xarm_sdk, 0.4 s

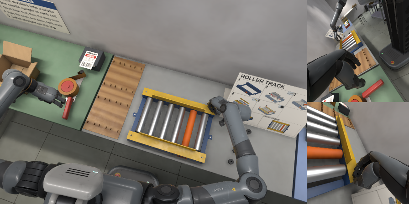R 578 -405 81, -1 0 -100, 75 67 0, 18, tips 13 29 123, 25 64 124, 6 63 124, -13 40 61. L 400 382 210, 1 0 -100, 0 100 0, 43, tips 17 -17 124, 26 -76 125, 6 -76 125, -13 -40 66. Base. Camera 121 -177 1221, 35 8 -93, 21 -98 -1
right.set_servo_cartesian([578.1, -404.9, 81.0, -179.7, -0.4, 131.8])
right.set_gripper_position(159)
right.move_thumb(12.9, 28.6, 123.3)
right.move_index(25.0, 63.7, 124.4)
right.move_middle(5.6, 62.6, 124.1)
right.move_ring(-13.2, 40.4, 60.6)
left.set_servo_cartesian([399.8, 381.8, 210.2, 179.7, 0.3, 179.8])
left.set_gripper_position(381)
left.move_thumb(16.8, -16.9, 123.5)
left.move_index(26.2, -76.4, 124.6)
left.move_middle(5.6, -76.3, 124.8)
left.move_ring(-13.1, -40.4, 66.3)
base.move(0.0, 0.0, 0.0)

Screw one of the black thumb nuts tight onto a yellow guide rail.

right.set_servo_cartesian([578.4, -404.2, 81.9, -179.7, -0.3, 125.9])
right.set_gripper_position(27)
right.move_thumb(23.2, 60.8, 110.1)
right.move_index(24.0, 47.7, 118.5)
right.move_middle(5.6, 48.7, 117.4)
right.move_ring(-13.2, 41.4, 57.6)
left.set_servo_cartesian([399.9, 381.9, 209.9, 179.7, 0.3, 179.8])
left.set_gripper_position(380)
left.move_index(26.1, -76.2, 124.6)
left.move_ring(-13.3, -40.3, 66.1)
base.move(-0.1, 0.0, 0.0)
